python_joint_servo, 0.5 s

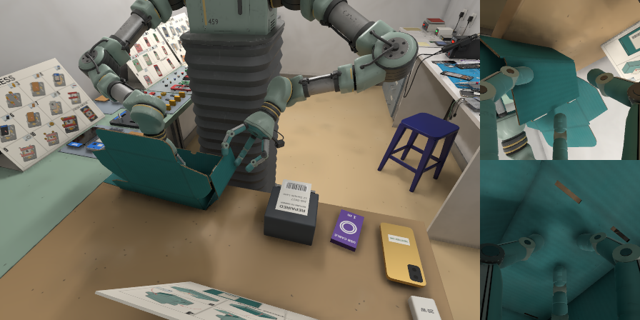R joints 60 24 -87 89 91 -96 -87, 473 -94 18, 1 0 -100, -100 -5 -1, 45, tips 0 -30 147, 26 15 147, -26 15 147. L joints 59 52 -109 131 5 -68 21, 446 136 118, 73 -38 -57, 43 90 -6, 72, tips 0 44 147, 39 -20 147, -38 -21 146. Torso joints 485. Base. Camera 984 330 555, -75 -26 -61, -29 95 -4
right.servo_j([1.041, 0.413, -1.525, 1.558, 1.584, -1.675, -1.511])
right.gripper.move(0.045)
right.move_thumb(0.000, -0.030, 0.147)
right.move_index(0.026, 0.015, 0.147)
right.move_middle(-0.026, 0.015, 0.147)
left.servo_j([1.031, 0.900, -1.894, 2.287, 0.094, -1.182, 0.359])
left.gripper.move(0.072)
left.move_thumb(0.000, 0.044, 0.147)
left.move_index(0.039, -0.020, 0.147)
left.move_middle(-0.038, -0.021, 0.146)
torso.move(0.485)
base.move(0.000, 0.000, 0.000)

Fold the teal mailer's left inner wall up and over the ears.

right.servo_j([1.025, 0.414, -1.528, 1.557, 1.564, -1.661, -1.512])
right.gripper.move(0.052)
right.move_index(0.027, 0.019, 0.149)
right.move_middle(-0.031, 0.022, 0.149)
left.servo_j([1.460, 0.605, -1.966, 2.115, 1.174, -1.168, 0.205])
left.gripper.move(0.074)
left.move_thumb(0.000, 0.044, 0.146)
left.move_index(0.039, -0.025, 0.146)
left.move_middle(-0.037, -0.021, 0.146)
torso.move(0.484)
